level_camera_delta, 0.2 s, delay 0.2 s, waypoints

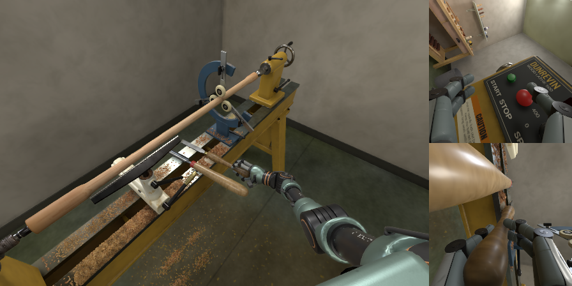R 98 749 560, -78 31 55, -17 -94 28, 15, tips 0 -18 145, 12 13 144, -12 15 144. L -570 606 -245, -95 -26 -16, 17 -87 46, 90, tips 0 54 145, 12 -53 147, -12 -53 147. Base. Head -17 46. Camera 1659, 0 72 70, 100 0 0

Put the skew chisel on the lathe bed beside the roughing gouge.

R500501501499499499509t500495500i500505500m500505500 L500500501499500500499t500500500i500500500m500499500 B500500499 E497499
